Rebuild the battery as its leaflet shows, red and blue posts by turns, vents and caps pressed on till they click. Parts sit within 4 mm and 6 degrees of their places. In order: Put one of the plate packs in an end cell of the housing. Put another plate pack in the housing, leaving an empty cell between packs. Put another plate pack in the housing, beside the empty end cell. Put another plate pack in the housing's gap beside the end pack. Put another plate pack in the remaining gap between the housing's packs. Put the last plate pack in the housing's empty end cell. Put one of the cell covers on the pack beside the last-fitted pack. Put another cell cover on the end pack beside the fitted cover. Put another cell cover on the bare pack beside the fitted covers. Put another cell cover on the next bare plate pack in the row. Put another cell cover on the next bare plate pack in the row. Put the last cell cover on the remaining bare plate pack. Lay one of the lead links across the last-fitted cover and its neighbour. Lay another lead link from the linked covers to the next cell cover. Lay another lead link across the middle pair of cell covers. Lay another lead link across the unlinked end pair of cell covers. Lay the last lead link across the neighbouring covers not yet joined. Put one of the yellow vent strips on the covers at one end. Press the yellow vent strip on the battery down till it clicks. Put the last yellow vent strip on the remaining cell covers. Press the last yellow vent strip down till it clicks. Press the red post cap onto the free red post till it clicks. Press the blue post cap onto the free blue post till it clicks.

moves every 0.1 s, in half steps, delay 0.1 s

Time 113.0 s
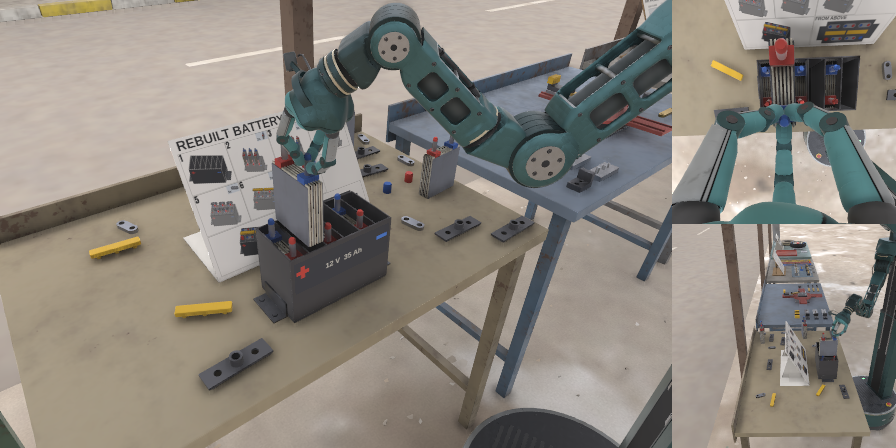C535 R488588422479593530598518511006t500490652i508505653m488507652e571575408

R504512499i456480449m541482465
R504510499i456480450m541482465
R504502499i456480450m541482465
Rt499528480i456480449m541482465
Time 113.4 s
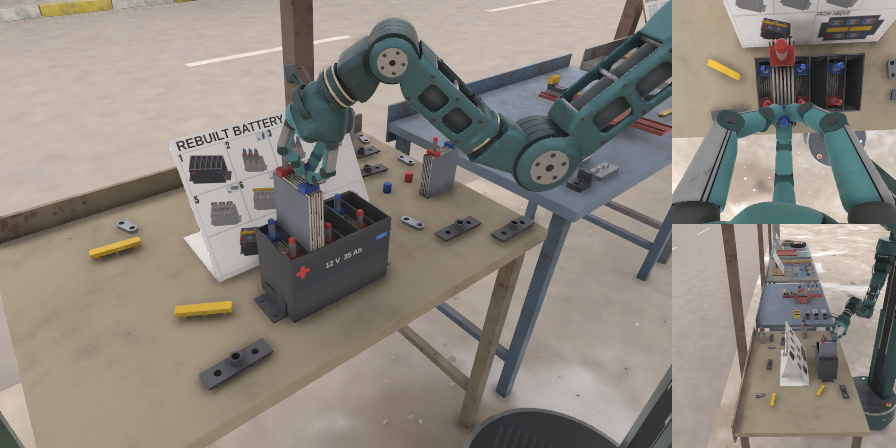C535 R488592422479593530598518511005t500491652i508505653m488507652e573577408

Rt499528480i456480449m541482465
Rt499528480i456480449m541482465
R504492499t499528480i456480449m541482465
R504506499t499528480i456480449m541482465
R504522499t499528480i456480449m541482465
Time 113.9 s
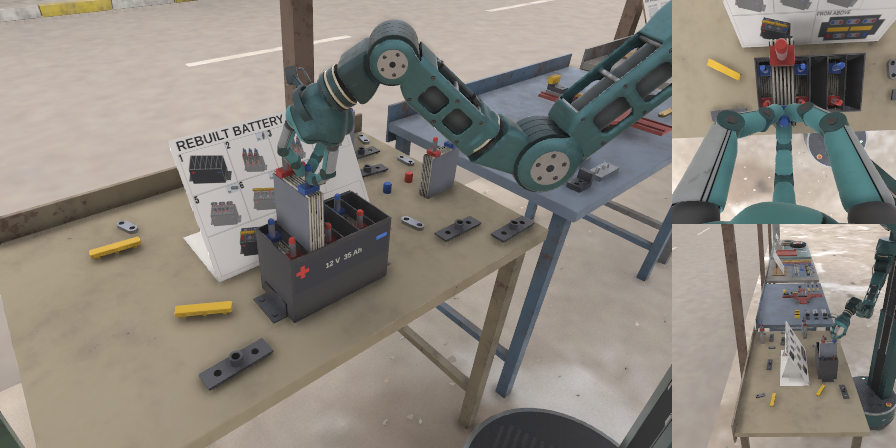C535 R488592422479593530598518511005t500490652i508505653m488507652e573577408

R506542497t499528480i456480449m541482465
R503552497i456480450m541482466
R504560496i456480449m541482465
R504560499i456480449m542481464
